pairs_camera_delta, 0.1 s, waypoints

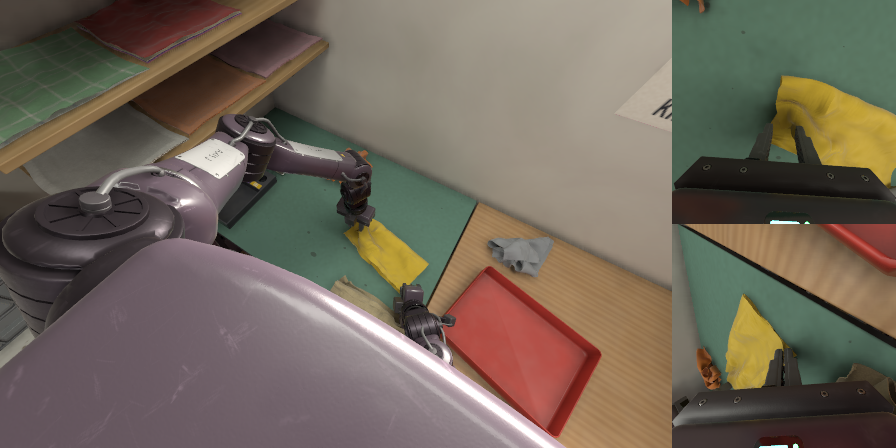R 206 204 818, 5 -16 98, -6 98 17, 2. L 67 4 908, 7 46 88, 87 40 -28, 31. Base. Head 35 59. Camera 834, 0 -51 -86

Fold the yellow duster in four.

R: position x=+0 y=+0 z=+0 rotation rx=+0.0 ry=+0.4 rz=+0.0 grip=+2 | L: position x=+0 y=+0 z=+0 rotation rx=-0.6 ry=-4.2 rz=-7.1 | base forward=+0 left=+0 turn_left=+0.0
